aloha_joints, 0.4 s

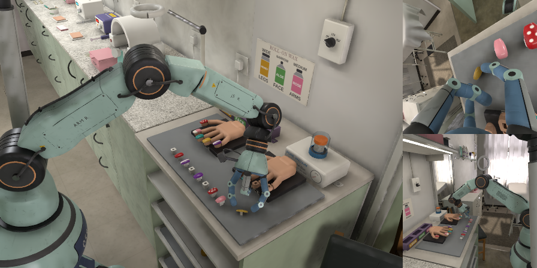R joints -4 44 72 -31 81 -41, 512 -92 927, -33 -52 -79, 44 65 -62, 46, tips 0 28 102, 28 16 146, -28 16 146. Torso joints 255. Base. Camera 287 -707 1619, 15 80 -58, 98 -18 -1
[-0.062, 0.774, 1.254, -0.537, 1.418, -0.710, 0.32, 0.000, 0.028, 0.102, 0.028, 0.016, 0.146, -0.028, 0.016, 0.146, 0.255, 0.000, 0.000, 0.000]

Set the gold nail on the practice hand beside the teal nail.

[-0.034, 0.688, 1.382, -0.502, 1.254, -0.801, 0.32, 0.000, 0.028, 0.102, 0.027, 0.016, 0.147, -0.028, 0.016, 0.146, 0.255, 0.000, 0.000, 0.000]
